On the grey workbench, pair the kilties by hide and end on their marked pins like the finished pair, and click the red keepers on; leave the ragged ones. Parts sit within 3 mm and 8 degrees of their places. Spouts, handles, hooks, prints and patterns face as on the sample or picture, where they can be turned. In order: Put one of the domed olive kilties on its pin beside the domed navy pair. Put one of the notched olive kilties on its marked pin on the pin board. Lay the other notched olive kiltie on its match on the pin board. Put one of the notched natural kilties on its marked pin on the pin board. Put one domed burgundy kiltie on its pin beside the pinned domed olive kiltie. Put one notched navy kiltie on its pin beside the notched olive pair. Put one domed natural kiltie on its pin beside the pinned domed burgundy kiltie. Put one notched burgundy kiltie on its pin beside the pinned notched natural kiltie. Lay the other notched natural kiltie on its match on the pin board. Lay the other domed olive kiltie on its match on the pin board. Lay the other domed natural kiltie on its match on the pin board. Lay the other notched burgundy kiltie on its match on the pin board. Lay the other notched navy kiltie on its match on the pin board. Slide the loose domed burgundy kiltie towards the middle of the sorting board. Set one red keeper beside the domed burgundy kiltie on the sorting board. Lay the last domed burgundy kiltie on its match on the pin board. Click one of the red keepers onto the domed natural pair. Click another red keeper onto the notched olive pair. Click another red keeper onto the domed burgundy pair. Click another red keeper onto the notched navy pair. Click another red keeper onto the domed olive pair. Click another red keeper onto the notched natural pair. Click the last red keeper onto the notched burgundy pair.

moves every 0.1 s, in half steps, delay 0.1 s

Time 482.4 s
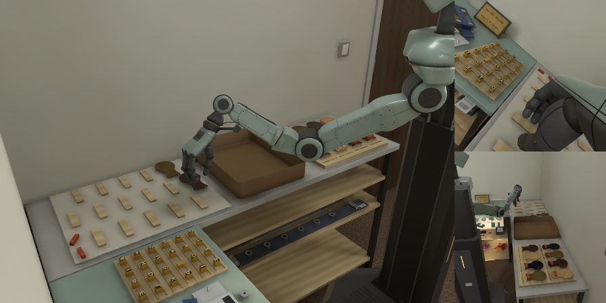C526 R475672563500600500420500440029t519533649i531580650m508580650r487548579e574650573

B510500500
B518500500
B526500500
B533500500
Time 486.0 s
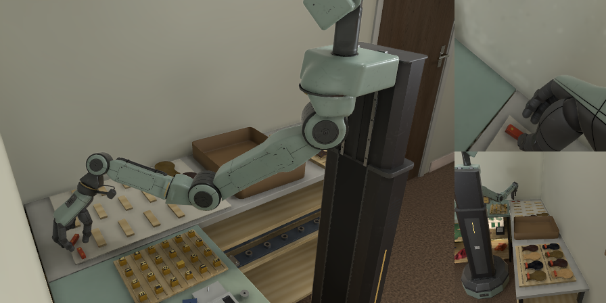C526 R380699501501600500420501440029t519533649i531580650m508580650r487548579e484657511

R500524500
hold
hold
R500500500t501503500i500497500m500497500
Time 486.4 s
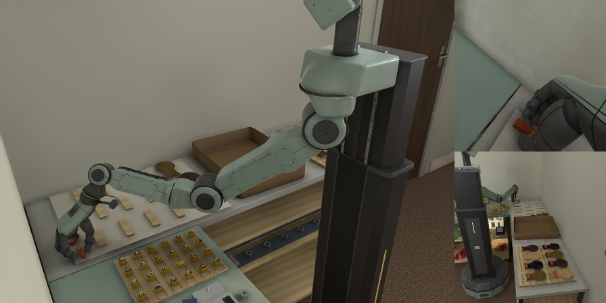C526 R380705501500600500420500440029t519532649i531580650m508580650r487548579e485659511

Rt501507500i500494500m500494500
Ri500493500m500494500
Rt500506500i500493500m500494500
Rt500506500i500493500m500494500
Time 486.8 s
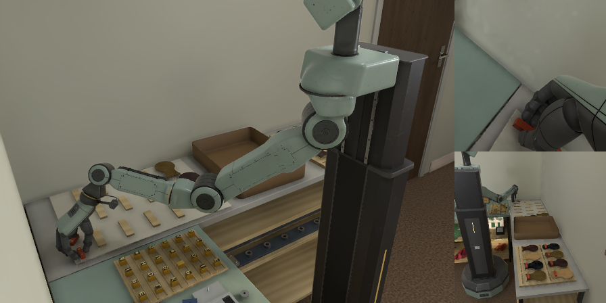C526 R380705501500600500420500440017t520538649i531573650m508574650r487548579e485659511

Rt500506499i500493499m500494499
Rt500501499i499498499m500497499
Rt501510497i499495498m499496498r500500499
Rt501518494i498492497m499493496r500500497
